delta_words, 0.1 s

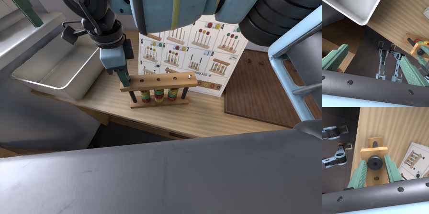R -117 271 247, -1 100 0, -22 0 97, 38. L -328 117 264, 1 100 -9, 100 0 10, 110. Base. Head -6 63. Camera 1203, 0 89 46, 100 0 0

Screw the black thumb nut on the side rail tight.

R right 0 ccw 28 L right 0 B500500500
